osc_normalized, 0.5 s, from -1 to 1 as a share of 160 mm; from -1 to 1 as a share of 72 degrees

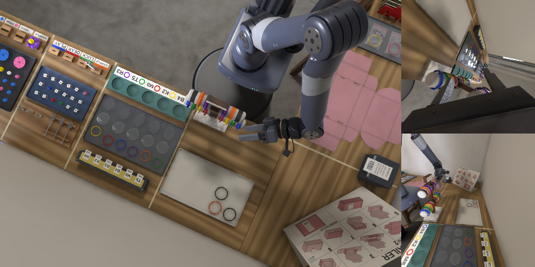R 388 110 241, 41 -75 -51, 60 -20 77, 72. Base. Camera 512 -11 1108, -6 -4 -100, -41 91 -1

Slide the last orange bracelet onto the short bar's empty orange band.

[0.617, 0.096, -0.308, 0.265, -0.213, -0.214, -0.30, 0.000, 0.000, 0.000]
